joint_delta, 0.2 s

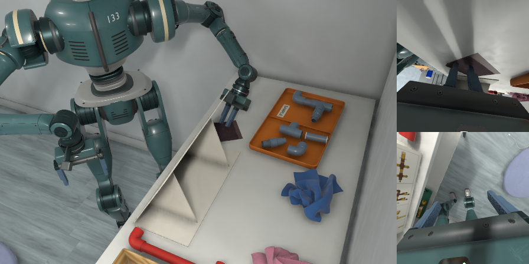R joints 71 41 -87 113 -107 87 -108, 394 -136 911, 0 0 -100, 0 -100 0, 110. L joints -62 42 31 107 102 -59 84, 182 390 797, 32 -58 -75, 87 49 0, 22. Torso joints 445. Base. Camera 1223 35 1726, -73 17 -66, 29 96 -7

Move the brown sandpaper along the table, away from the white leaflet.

R500499500500500501501500 L475520520476500450429500 B500500500
